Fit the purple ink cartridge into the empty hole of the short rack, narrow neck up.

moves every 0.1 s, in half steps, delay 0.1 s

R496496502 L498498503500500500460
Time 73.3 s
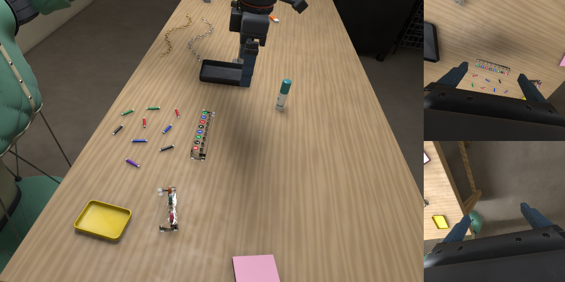C542 R478581247500600500493500400110e352538231 L526579396500600500493500400110e484541514

L488500496499502504460
L472506488500506510460
L449518475502510518460
L427530461503514527460
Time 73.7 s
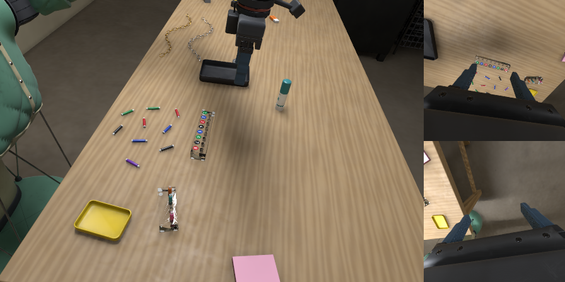C542 R478581247500600500493500400110e352538231 L522580394495600501490500400063e485542513

L413540454505516531500
L412540455504516529500e522536444
L412542455505516528500
L410544457507516529500
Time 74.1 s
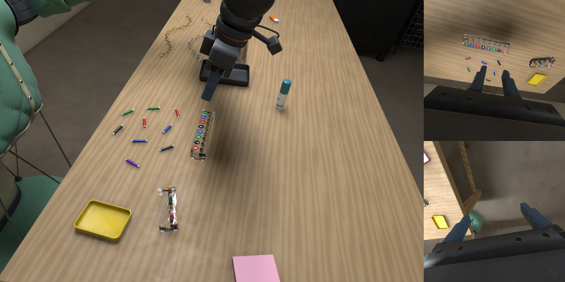C542 R478581247500600500493500400110e352538231 L504589384474597506479500402034e489548505

L413548457507514529500
L416550456508514530500e519552430
L421554460509516528500e515542425
L423556463511518530500e509522424
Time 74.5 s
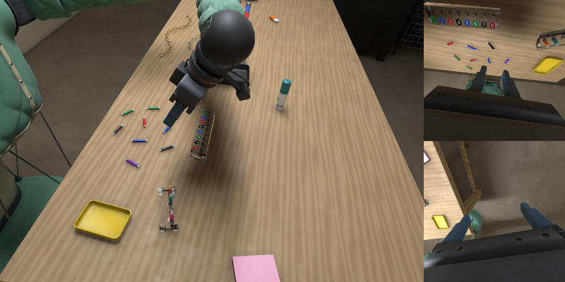C542 R478581247500600500493500400110e352538231 L487600374456588515468500405034e493557493

L430560468511518530500e508528425
L442560474511516530500e509552431
L455558484512514528500e507550434
L471546492511512522500e501518447
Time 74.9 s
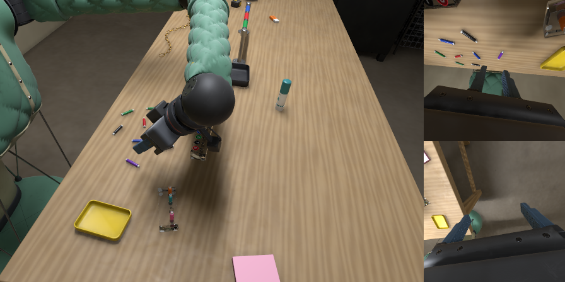C542 R478581247500600500493500400110e352538231 L473613367441575529456500410034e494564479

L484532499509510516500e499508456
L492522501505508511500e500514468
L496512502503504507500e501520481
hold
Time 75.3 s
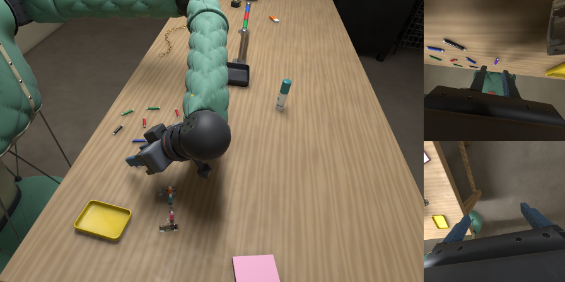C542 R478581247500600500493500400110e352538231 L470621366435566538450500413034e494567471

hold
hold
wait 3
L498496503
L497496505
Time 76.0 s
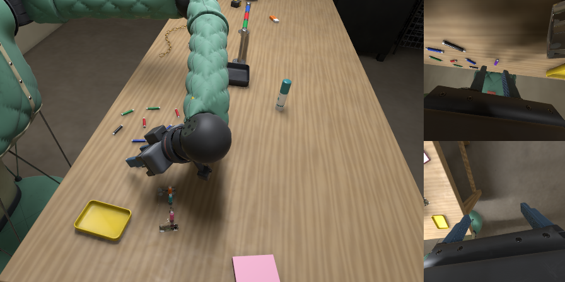C542 R478581247500600500493500400110e352538231 L470621367435565538450500413034e495567471

hold
hold
L499496502500500500489
L497500500
L494504501
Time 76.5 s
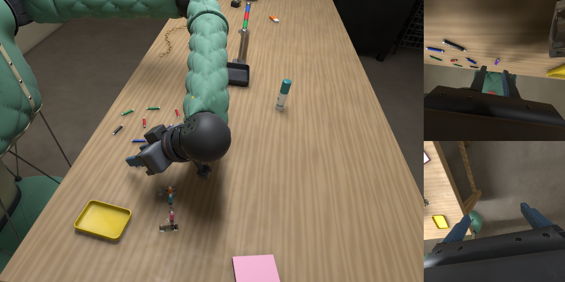C542 R478581247500600500493500400110e352538231 L470620367434565538450500413034e495567471

L493506503
L495504504
L495506504
L495506504
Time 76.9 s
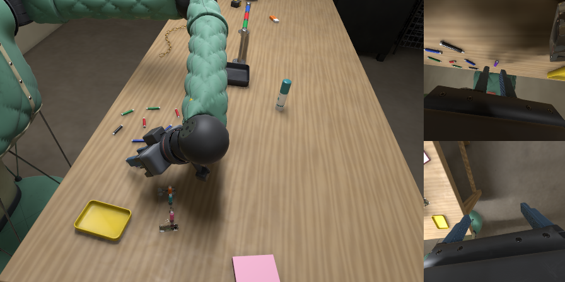C542 R478581247500600500493500400110e352538231 L469622367434565538450500413023e495568471

L495506504
L496506502
L496506502
L496506502
